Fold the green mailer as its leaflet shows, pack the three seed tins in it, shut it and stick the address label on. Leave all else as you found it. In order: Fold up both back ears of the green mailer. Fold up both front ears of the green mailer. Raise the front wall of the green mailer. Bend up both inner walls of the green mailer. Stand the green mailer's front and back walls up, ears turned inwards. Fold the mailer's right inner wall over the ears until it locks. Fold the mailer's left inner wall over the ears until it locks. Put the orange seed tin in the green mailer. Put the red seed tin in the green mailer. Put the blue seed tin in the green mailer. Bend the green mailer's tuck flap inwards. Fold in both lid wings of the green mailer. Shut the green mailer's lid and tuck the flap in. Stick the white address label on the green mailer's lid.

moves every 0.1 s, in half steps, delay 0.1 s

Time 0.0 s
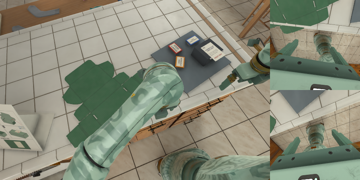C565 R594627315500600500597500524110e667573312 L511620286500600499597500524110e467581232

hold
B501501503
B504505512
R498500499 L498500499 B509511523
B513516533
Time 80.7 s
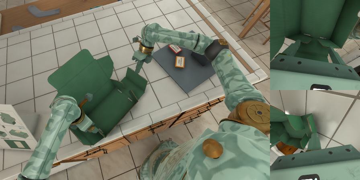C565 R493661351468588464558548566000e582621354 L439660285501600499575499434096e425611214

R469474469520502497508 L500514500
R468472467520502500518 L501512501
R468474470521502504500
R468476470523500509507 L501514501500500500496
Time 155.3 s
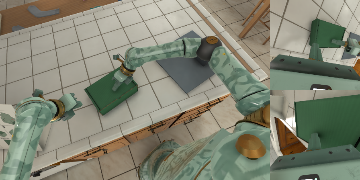C565 R465659327446578467540557572000e567608346 L434639301515589542579464550000e422604207

hold
hold
L502500501
hold
L500500500499500502500
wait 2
R501510498
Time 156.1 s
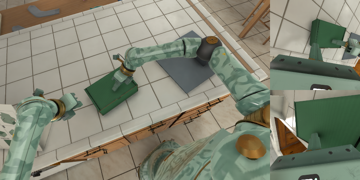C565 R465659327446578467540557572000e567608346 L434639301514590542579464550000e422604207

R501516498
R501516498500500497500
L500500500
hold
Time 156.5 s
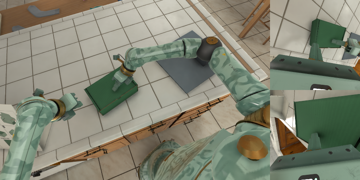C565 R465660327446578467540558571000e567608346 L434639301514590542579464550000e422604207

hold
R522464508504498501510
R548422517510494503516
R582422527521486512500
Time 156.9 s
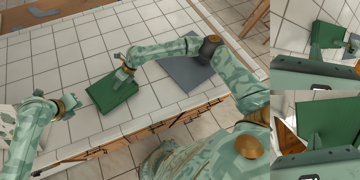C565 R468655328446578468539556573016e569607347 L433640301514590542579464550000e422604207

R610456530530480520505
R622478532536478522500
R623486533536476522504
R625488532536474522500
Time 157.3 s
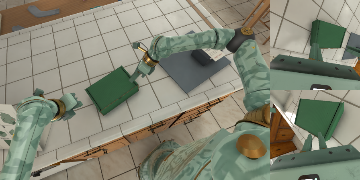C565 R495646336438575479517539590025e602603349 L434639301514590542579464550000e422604207

R625488532536476522505
R625488532536476522500
R626488530537476521505
R626488530537476521500
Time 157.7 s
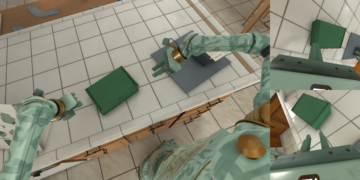C565 R522644344428568487495514599035e633604338 L434639301514590542579464550000e422604207

R625488529537476521500
R625488532540478518500
R625488535544482516500e584480401
R625490535545484515500
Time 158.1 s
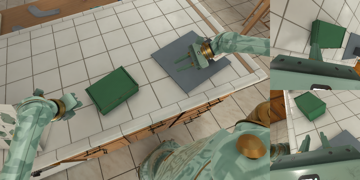C565 R549642351420560494480482596035e655599317 L434639301514590542579464550000e422604207

R626490533545484512500
R626490533545486512500
R626488533547486513500
R626488533547486513500e525548424
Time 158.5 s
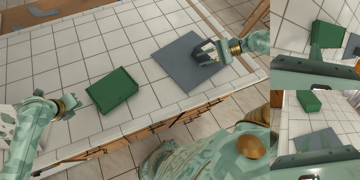C565 R573640357416554504474453584035e664600301 L434639301514590542579464550000e422604207

R626490533547486513500e513578438 Le500498500
R626490533547486513500e498600456
R623496531545486512500e485600477
R609522526539488509500e474598497
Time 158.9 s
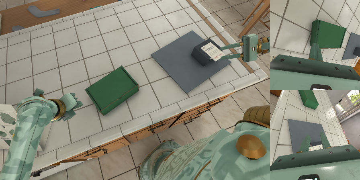C565 R600638365410542512472425560035e667615288 L434639301514590542579464550000e422604207

R585544520532492509500e467592509
R547536513519494505500e474560509
hold
hold
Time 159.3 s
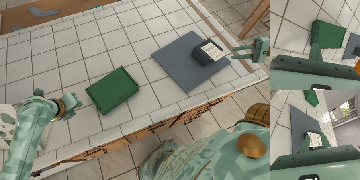C565 R615644369407535514474413542035e661633288 L434639301514590542579464550000e422604207

R501498498
R502504501
R498526509
R494548513
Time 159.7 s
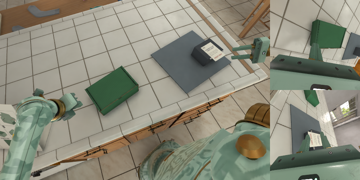C565 R615645369407535514473413542035e661633289 L434639301514590542579464550000e422604207

R493560518500498500500
R492558519
R488536524
R485514527
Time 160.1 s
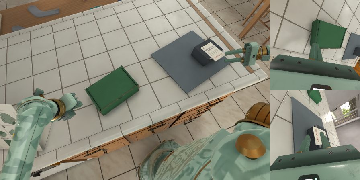C565 R613657373407535512473413542035e658636293 L434639301514590542579464550000e422604207

R481504529
R482500527
R489488517
R495474506
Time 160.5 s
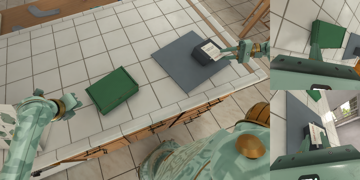C565 R610658379407535513473413542035e656636299 L434639301514590542579464550000e422604207

R499470502
R499474502
R501488498
R505502494500500500483
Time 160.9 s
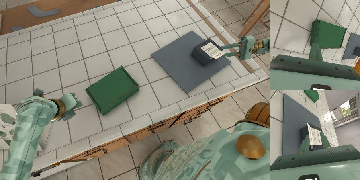C565 R609652380407535513473413542035e657634300 L434639301514590542579464550000e422604207

R506510490
R505510491500500500476
R504506495
R500500500
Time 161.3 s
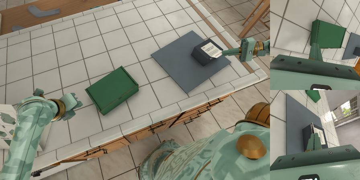C565 R611654378407535513473413542000e657635298 L434639301514590542579464550000e422604207

hold
hold
R501498498 L501498498
hold
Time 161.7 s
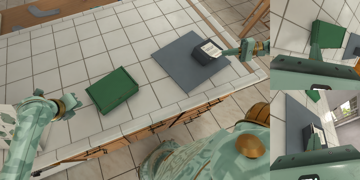C565 R610654378407535513473413542000e657635298 L434639301514590542579464550000e422604207

R500496500
R496482505
R493464512
R488440521
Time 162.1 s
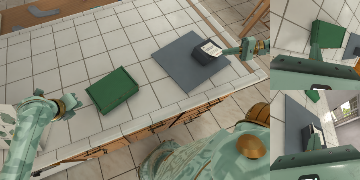C565 R610652379407535513473413542000e657634298 L434639301514590542579464550000e422604207

R481422523
R458420519502500501500e498480524
R430432512503498503500
R399454501505498504500
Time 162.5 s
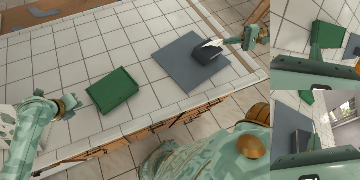C565 R603636383407535513473413541000e658629303 L434639301514590542579464550000e422604207

R377478493505500504500
R370490490506500505500
R370492487506498505500
R370490487506498505500e492462538
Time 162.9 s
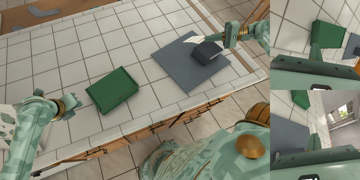C565 R576632382406532513475411538000e656628308 L434639301514590542579464550000e422604207

R370490487506500505500e492428550
R371494485506500505500e481406563
R371494485506498505500e464394574
R388496487504500501500
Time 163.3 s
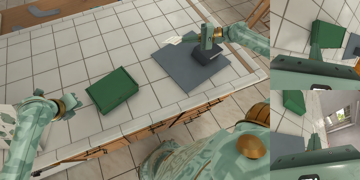C565 R544629378405528512478408533000e650608323 L434639301514590542579464550000e422604207

R438500492
R485500496
hold
hold
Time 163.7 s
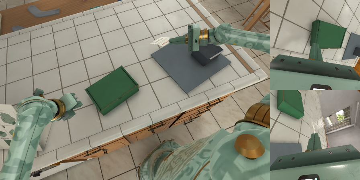C565 R536629377405528513477408533000e646602328 L434639301514590542579464550000e422604207

hold
hold
hold
R480500483503500500500
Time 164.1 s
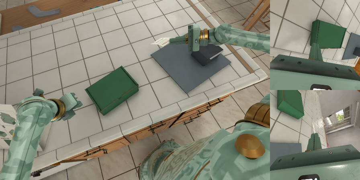C565 R536629377405528513477408533000e646602328 L434639301514590542579464550000e422604207

R457504464504500501500
R446506455505500504500
R437508447505498504500
R427510438505498504500 L503500503
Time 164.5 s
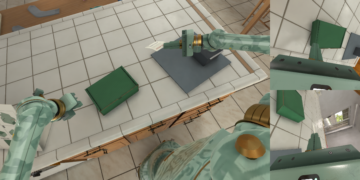C565 R526631370405526514479407530000e644600330 L434639301514590542579464550000e422604207

R422510434507498504500 L517504530498500499500
R420508433507498504500e444500539 L533508560498500496500
R419508435506498505500e430490543 L542508577497500497500
R420506433505498507500e416476544 L545508580497502497500
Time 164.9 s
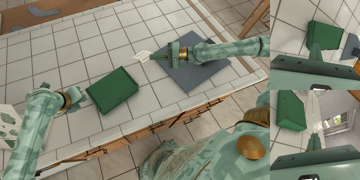C565 R509633355404523513481405526000e633600338 L439641310516590541578464550000e424604214

R420506433506498505500e406476541 L544510579497502497500
R420508433507498504500e402486535 L542510577497500497500
R424514436505500504500e397500529 L544508579
R428518439505500504500e401510521 L544508579498500499500
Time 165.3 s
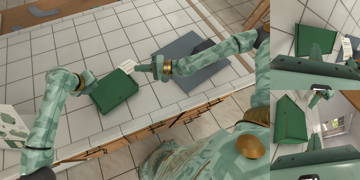C565 R491635340403519512484404521000e613596347 L448643327518591537578464551000e432603233

R437524447e410514513 L544508579498500496500
R446530455 L542508575
R456536465502500501500 L528506547500500500500
R464536472 L510500516
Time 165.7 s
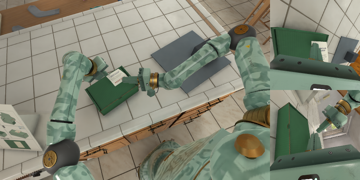C565 R478641330402517512485403520000e593599350 L457645343520591535577463551000e445603251

R478524479
L498498499
hold
hold
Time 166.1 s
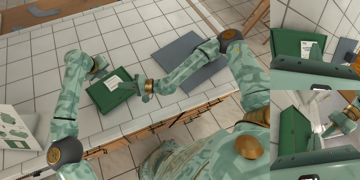C565 R474645326402517513486403519000e585604350 L457645344520591536578463551000e448603253

hold
hold
L500498497
L498498499
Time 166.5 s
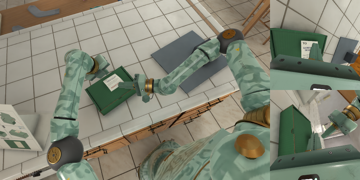C565 R474645326402517513486403519000e585603350 L457645344520591536578463551000e448603253

L498498499
hold
hold
R497512503500498500500 L503508497
R496524505500496500500 L502520494
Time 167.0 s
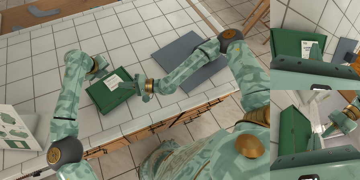C565 R474646327402517512486403519000e585604350 L457645344520591536578463551000e447603252

R500528500 L504526493
R505528494500498500500 L504526493
R506528492 L504524493
R505528494 L504524493
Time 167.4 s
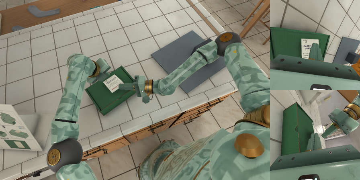C565 R474651327402517510485403519000e585608350 L458650343520591536578463551000e446606251

R503516497 L501528496
L501530498
R500500500 L503526500
L501522498
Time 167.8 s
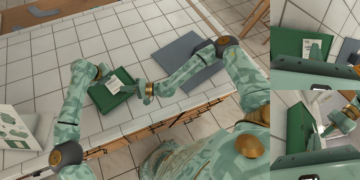C565 R474655326402517510486403519000e585611349 L458656342520591536578463551000e445610250

L500518500
R500498500 L500514500
L500508500
hold
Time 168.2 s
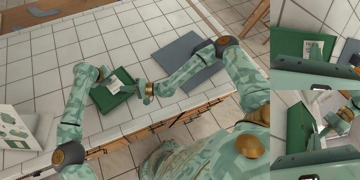C565 R474655326402517510485403519000e585611349 L458661342520591536578463551000e446612250

R500500500
hold
R500500500500500500510
R500498500500500500509
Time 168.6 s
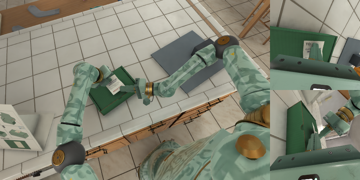C565 R474655326402517510485403519000e585611349 L458661342520591536578463551000e446612250

R500496500500500500506 L500506500
L500508500
R503498500 L500510500
R517494499
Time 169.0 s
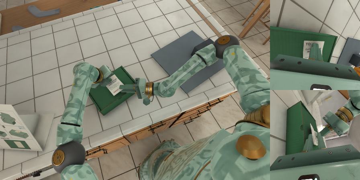C565 R474655326402517510485403519016e585610349 L458661342520591536578463551000e446612250

R534492497
R542492496
R543492499500500500507
R542486515498508499500
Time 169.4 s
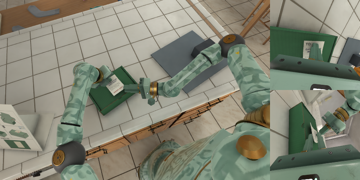C565 R482653325402517511485403519016e593609350 L458661342520591536578463551000e446612250

R545480530497514497507
R546476539497518497500
R544478545494518498500 L500506500
R530478554493510496500 L498488499
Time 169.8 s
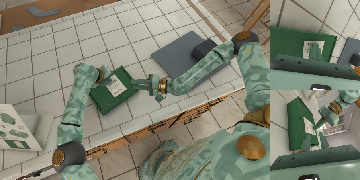C565 R492649332404519521486404522030e604605349 L458661342520591536578463551000e446612250

R517478567493502496503 L502470494
R512476570491500495500 L523472470
R513474568490500494511 L541490448
R513472566488500493500 L529506459
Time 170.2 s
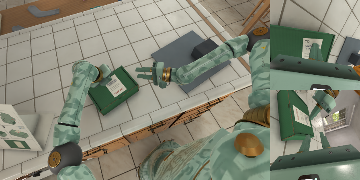C565 R496644347405524522483406529044e613599347 L461657338520591536578463551000e441611245

R513472566484500491516 L511516483
R516470565482500490500e512448492 L503526497
R516468558482500490500e505442491 L500526500e503506500
R511476533490500494500e502464494 L501514498e502508501
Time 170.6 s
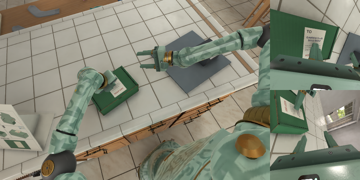C565 R498639360407531519478411539060e616592346 L464660335520591536578463551000e440612244

Re500488497 L501506498e499506502
L501488498
L506470492
L526470467
